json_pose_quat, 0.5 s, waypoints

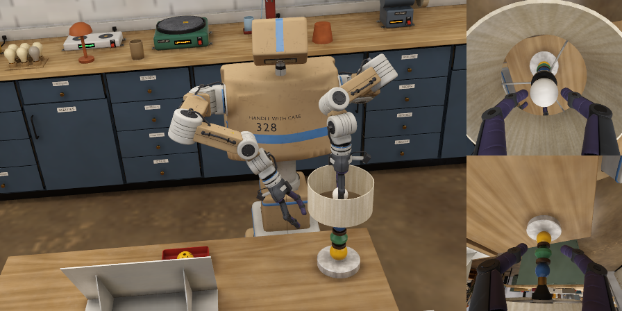R 386 13 167, 23 51 -83, -91 41 0, 55, tips 0 -36 146, 0 35 147. L 440 131 291, 0 0 -100, 99 -12 0, 54, tips 0 36 146, 0 -35 147. Base. Camera 1934 -184 1328, -86 0 -51, 4 100 -7
{"right": {"position": [0.386, 0.013, 0.167], "rotation": [0.247, -0.520, 0.802, 0.160], "gripper": 0.055, "thumb": [0.000, -0.036, 0.146], "index": [0.000, 0.035, 0.147]}, "left": {"position": [0.440, 0.131, 0.291], "rotation": [0.001, 0.749, 0.662, 0.001], "gripper": 0.054, "thumb": [0.000, 0.036, 0.146], "index": [0.000, -0.035, 0.147]}, "base": [0.000, 0.000, 0.000]}

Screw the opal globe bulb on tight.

{"right": {"position": [0.387, 0.013, 0.167], "index": [0.000, 0.036, 0.147]}, "left": {"rotation": [0.002, 0.299, 0.954, 0.000]}}
